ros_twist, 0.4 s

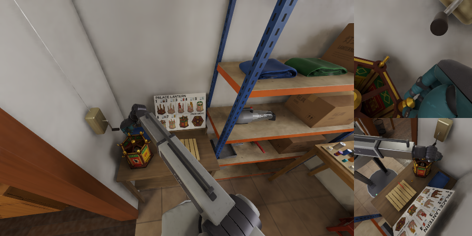R 588 467 212, 0 1 -100, -1 100 1, 3, tips 15 38 121, 23 61 123, 5 52 119, -8 31 74, -17 31 66. Base. Camera 36 166 880, 71 -5 -70, -7 -100 0

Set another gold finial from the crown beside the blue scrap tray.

twist: {linear: {x: 0.000, y: 0.000, z: 0.009}, angular: {x: 0.00, y: 0.00, z: 0.00}}
gripper: {position: 0.000}
thumb: {thumb_x: 0.000, thumb_y: 0.001, thumb_z: 0.002}
index: {index_x: -0.001, index_y: -0.002, index_z: -0.003}
middle: {middle_x: -0.001, middle_y: 0.005, middle_z: 0.005}
ring: {ring_x: 0.001, ring_y: -0.003, ring_z: -0.010}
little: {little_x: 0.000, little_y: -0.003, little_z: -0.010}
cmd_vel: {linear: {x: 0.000, y: 0.000}, angular: {z: 0.000}}
